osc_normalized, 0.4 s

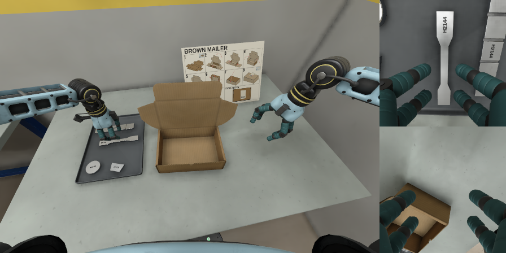R 442 -262 1028, 3 26 -97, -82 -55 -17, 62, tips 19 -39 131, 19 39 131, -19 39 131, -19 -40 131. L 490 323 921, 0 1 -100, 98 18 0, 27, tips 19 22 130, 19 -21 130, -19 -22 130, -19 22 130. Base. Head 0 52. Camera 129 0 1435, 61 0 -79, 0 -100 0

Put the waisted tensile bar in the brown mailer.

[0.000, 0.000, 0.000, 0.000, 0.000, 0.000, -0.10, 0.000, 0.000, 0.000, 0.000, 0.000, 0.000, 0.000, 0.000, 0.000, 0.000, 0.000, 0.000, -0.004, -0.001, -0.184, 0.000, 0.000, 0.000, 0.84, 0.000, -0.012, -0.001, 0.000, 0.013, -0.001, 0.000, 0.007, 0.000, 0.000, -0.011, -0.001, 0.000, 0.000, 0.000, 0.000, 0.000]
